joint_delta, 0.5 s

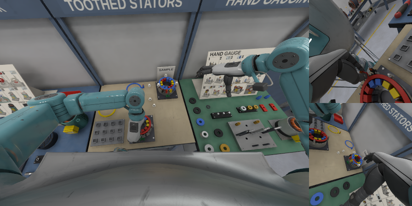R joints 28 53 -11 125 71 -85 -4, 409 -255 255, 0 0 -100, 70 71 0, 96, tips 15 -30 112, 21 123 113, 4 124 114. L joints 57 25 -85 112 90 -96 -100, 226 84 95, 2 -5 -100, 99 -11 3, 1, tips 16 -35 124, 16 -56 126, 7 -45 63. Torso joints 391. Base. Camera 110 0 611, 51 0 -86, 0 -100 0

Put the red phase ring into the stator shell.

Rt500500500m500500500 L492499493488488507488499t502488496i502511496m500500500 B500500500
